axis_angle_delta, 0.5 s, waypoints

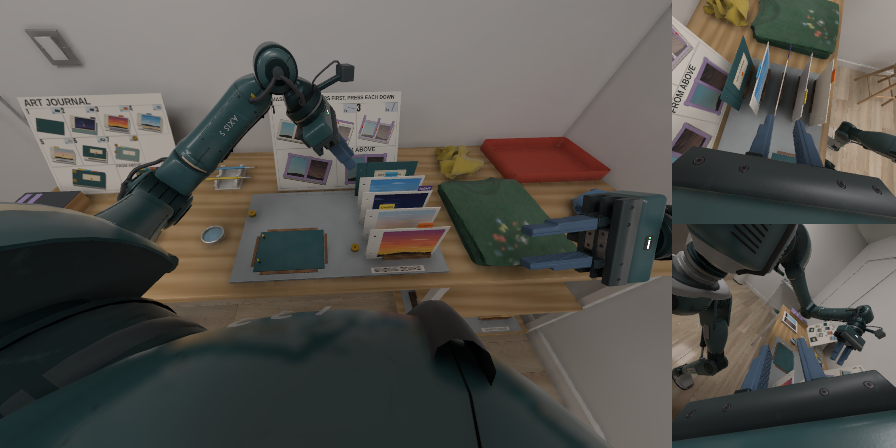R 355 -153 290, -41 90 -16, 47 36 81, 36. L 499 161 259, 30 -50 -81, -89 -45 -5, 28. Base. Head 22 50. Camera 101 29 537, 60 24 -77, 38 -93 0

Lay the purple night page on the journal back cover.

right position: -1.1 8.8 -4.4; rotation: 0.03 1.00 0.08 48.3
left position: 3.2 -2.2 -6.2; rotation: 0.56 0.76 -0.34 7.0
base: 0.0 0.0 0.0
head: -0.1 0.0
